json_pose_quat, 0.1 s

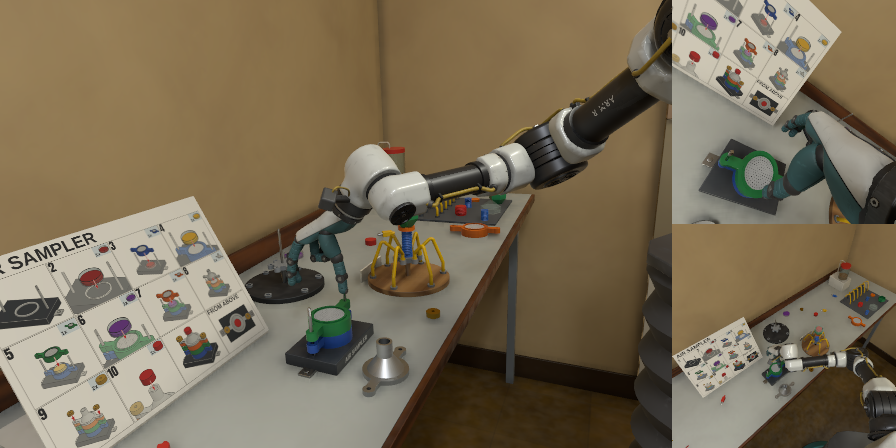R 414 -534 124, 5 4 -100, 69 -72 1, 88, tips 15 -4 124, 24 98 125, 6 98 126, -10 40 65, -21 39 59. Base. Camera 555 269 461, -21 -94 -28, -97 24 -7
{"arm": {"position": [0.414, -0.534, 0.124], "rotation": [0.008, -0.928, -0.371, -0.028], "gripper": 0.088, "thumb": [0.015, -0.004, 0.124], "index": [0.024, 0.098, 0.125], "middle": [0.006, 0.098, 0.126], "ring": [-0.010, 0.040, 0.065], "little": [-0.021, 0.039, 0.059]}, "base": [0.000, 0.000, 0.000]}

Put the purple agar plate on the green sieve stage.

{"arm": {"position": [0.434, -0.570, 0.158], "rotation": [0.021, -0.952, -0.296, -0.073], "gripper": 0.087, "thumb": [0.015, -0.005, 0.125], "little": [-0.021, 0.040, 0.059]}}
